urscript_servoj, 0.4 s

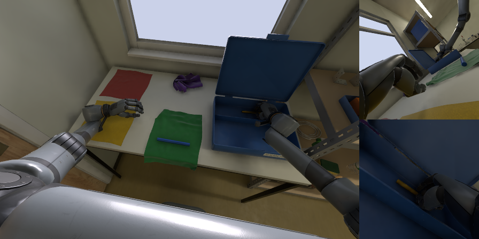R joints 19 46 -43 76 2 -23 61, 656 -317 815, 28 1 -96, 96 3 28, 13, tips 21 55 116, 27 86 124, 6 83 124, -12 33 68. L joints 26 34 -29 21 -31 94 50, 538 295 854, 27 -75 -60, -21 56 -80, 22, tips 17 -28 124, 25 -66 125, 6 -66 125, -14 -66 121. Torso joints 736. Base. Head 10 56. Camera 120 13 1478, 55 10 -83, 17 -99 0
servoj([0.3240, 0.8008, -0.7530, 1.3302, 0.0329, -0.4007, 1.0574]) # right
rq_move(220) # right
set_thumb([0.021, 0.055, 0.116]) # right
set_index([0.027, 0.086, 0.124]) # right
set_middle([0.006, 0.083, 0.124]) # right
set_ring([-0.012, 0.033, 0.068]) # right
servoj([0.4510, 0.5981, -0.4983, 0.3630, -0.5443, 1.6340, 0.8723]) # left
rq_move(196) # left
set_thumb([0.017, -0.028, 0.124]) # left
set_index([0.025, -0.066, 0.125]) # left
set_middle([0.006, -0.066, 0.125]) # left
set_ring([-0.014, -0.066, 0.121]) # left
set_torso([0.736])
set_base([0.000, 0.000, 0.0000])
set_head([0.1731, 0.9781])

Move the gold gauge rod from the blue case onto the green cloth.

servoj([0.3217, 0.7931, -0.7488, 1.3217, 0.0235, -0.3945, 1.0578]) # right
rq_move(219) # right
set_thumb([0.020, 0.056, 0.116]) # right
set_middle([0.006, 0.084, 0.124]) # right
servoj([0.4475, 0.5999, -0.4965, 0.3706, -0.5449, 1.6313, 0.8742]) # left
rq_move(195) # left
set_thumb([0.017, -0.027, 0.124]) # left
set_middle([0.006, -0.067, 0.125]) # left
set_ring([-0.015, -0.066, 0.121]) # left
set_base([0.000, 0.000, 0.0002])
